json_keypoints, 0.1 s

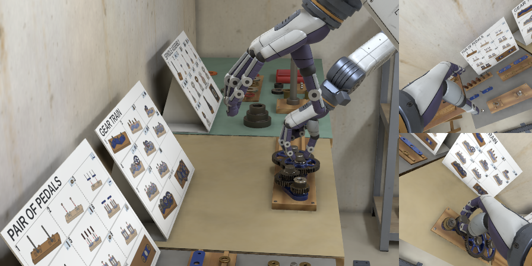R 394 -318 134, 0 -1 -100, 100 7 0, 17, tips 15 32 124, 24 63 125, 7 63 125, -10 43 56, -22 41 51. L 440 337 458, 0 0 -100, -100 0 0, 96, tips 15 12 123, 21 -106 124, 4 -106 125, -13 -107 122, -28 -104 102. Base. Camera 422 1222 727, 13 -93 -33, -99 -14 -2
{"right": {"points": [393.7, -316.8, 253.7, 375.8, -319.0, 133.6, 412.5, -316.4, 133.7], "thumb": [14.8, 31.5, 123.8], "index": [23.8, 63.3, 125.2], "middle": [6.6, 63.4, 124.8], "ring": [-10.0, 42.9, 55.9], "little": [-21.8, 41.5, 51.2]}, "left": {"points": [440.1, 337.4, 578.1, 382.0, 337.3, 458.1, 498.0, 337.4, 458.1], "thumb": [15.1, 12.0, 123.1], "index": [21.1, -105.7, 124.2], "middle": [4.0, -106.2, 125.3], "ring": [-12.5, -106.9, 121.5], "little": [-28.1, -104.4, 102.2]}, "base": [0.0, 0.0, 0.000]}

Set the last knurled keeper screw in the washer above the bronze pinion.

{"right": {"points": [388.8, -309.4, 244.7, 378.0, -310.1, 124.6, 399.8, -308.1, 124.7], "thumb": [16.7, 46.2, 119.4], "index": [22.4, 54.3, 122.4], "middle": [6.3, 56.0, 121.9], "ring": [-10.1, 43.2, 55.7], "little": [-21.1, 40.6, 51.9]}, "left": {"points": [440.4, 337.3, 577.8, 382.4, 337.2, 457.8, 498.4, 337.2, 457.7]}, "base": [0.0, -0.1, 0.000]}
